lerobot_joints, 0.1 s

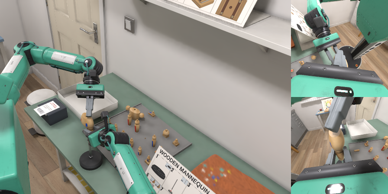R joints 76 18 -87 111 -74 32 -32, 396 197 996, -28 87 -41, 95 32 1, 26. L joints 98 73 -90 123 -35 70 -68, 397 200 1083, -30 -76 -58, -93 37 0, 0. Torso joints 592. Base. Camera 247 -639 1795, 34 73 -60, 92 -39 5
{"right_j1.pos": 76.5, "right_j2.pos": 18.0, "right_j3.pos": -86.6, "right_j4.pos": 111.1, "right_j5.pos": -74.4, "right_j6.pos": 31.8, "right_j7.pos": -31.9, "right_grip.pos": 24, "left_j1.pos": 98.3, "left_j2.pos": 73.0, "left_j3.pos": -90.3, "left_j4.pos": 123.1, "left_j5.pos": -34.7, "left_j6.pos": 70.1, "left_j7.pos": -68.1, "left_grip.pos": 0, "t1.pos": 592.0, "forward.pos": 0.0, "left.pos": 0.0, "turn_left.pos": 0.0}

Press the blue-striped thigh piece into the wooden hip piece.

{"right_j1.pos": 76.3, "right_j2.pos": 18.1, "right_j3.pos": -86.6, "right_j4.pos": 111.0, "right_j5.pos": -74.4, "right_j6.pos": 31.9, "right_j7.pos": -32.1, "right_grip.pos": 1, "left_j1.pos": 98.8, "left_j2.pos": 72.8, "left_j3.pos": -89.7, "left_j4.pos": 123.0, "left_j5.pos": -34.4, "left_j6.pos": 70.7, "left_j7.pos": -67.4, "left_grip.pos": 0, "t1.pos": 592.0, "forward.pos": 0.1, "left.pos": 0.1, "turn_left.pos": 0.0}
